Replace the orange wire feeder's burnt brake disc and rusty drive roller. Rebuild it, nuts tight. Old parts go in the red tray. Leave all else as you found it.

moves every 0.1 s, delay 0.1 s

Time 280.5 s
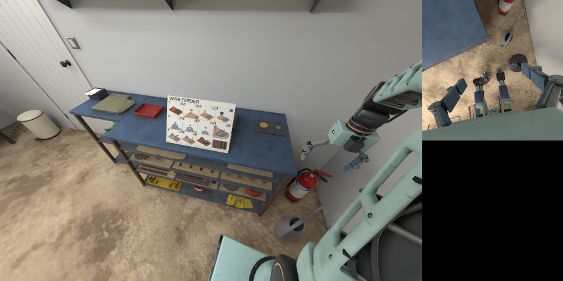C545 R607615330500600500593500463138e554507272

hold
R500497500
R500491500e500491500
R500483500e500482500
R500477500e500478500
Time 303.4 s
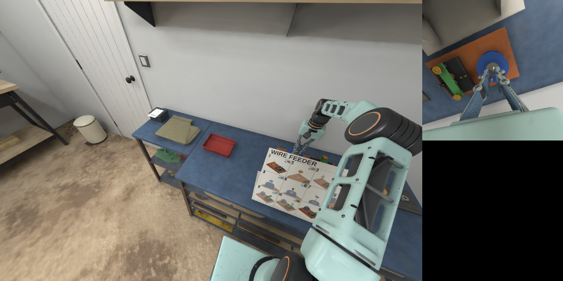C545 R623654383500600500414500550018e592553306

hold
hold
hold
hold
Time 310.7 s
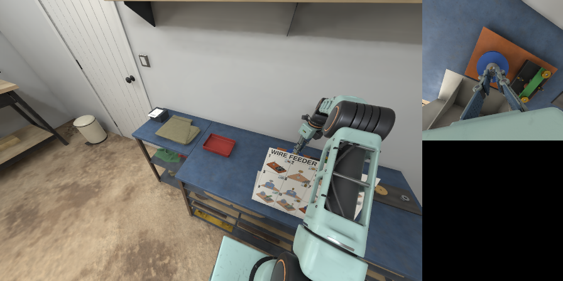C545 R623654383500600500591500542015e580551313

R500499500500446500500
R500499500500446499500e507499496
R500499500500444499500
R501499500500445500500
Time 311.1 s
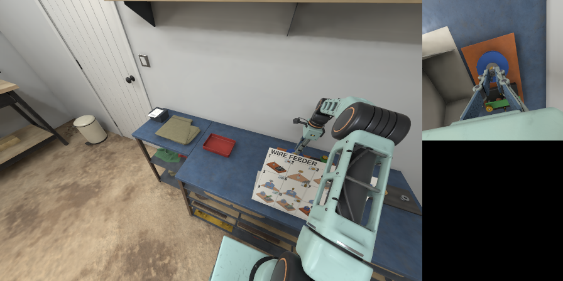C545 R623654383500600500530500596015e585551311

R501499500500445500500
R501499500500445500500
R501499500500448500500
R501499500500456499500
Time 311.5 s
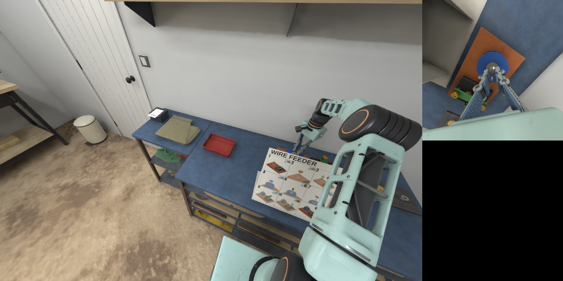C545 R623654383500600500441500581015e590553307

R501499500500468500500
R501499500500483500500
hold
hold
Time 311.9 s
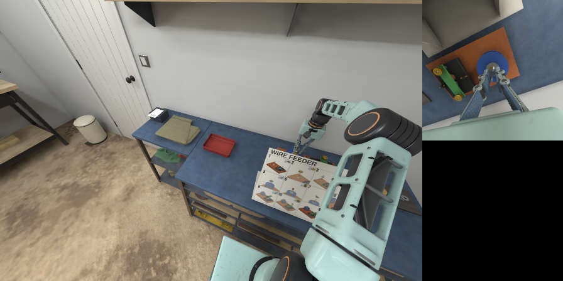C545 R623654383500600500414500551015e592553307

R501499500501501500535
hold
hold
hold
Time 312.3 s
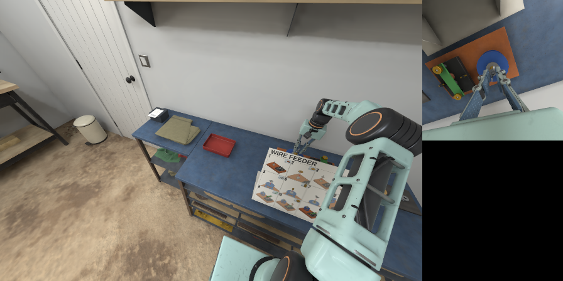C545 R623654383500600501414500551028e592553306

hold
hold
R499500500500502500500
R499500500500512500500
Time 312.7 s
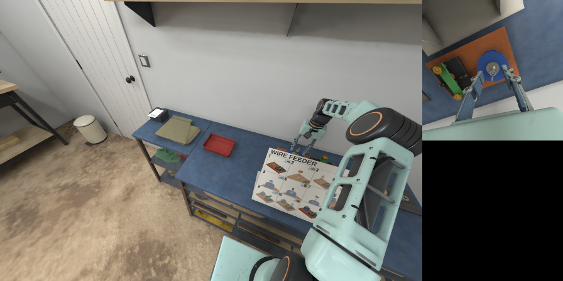C545 R623654383500600500414500551050e592553306

R500500500500524500500
R500500500500538500500
R500500501500549500500
R499500501500553500500
